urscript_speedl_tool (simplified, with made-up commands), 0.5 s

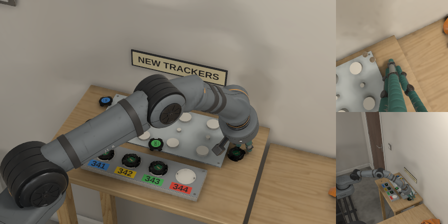R 235 1090 1024, 24 88 40, 97 -23 -7, 24. Base. Camera 1104, 1 69 73, 100 -1 0

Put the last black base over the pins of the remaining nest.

speedl(in_tool([-0.047, -0.013, -0.024, 0.00, 0.00, 0.00]), a=5)
rq_move(207)
set_base([0.000, 0.000, 0.000])
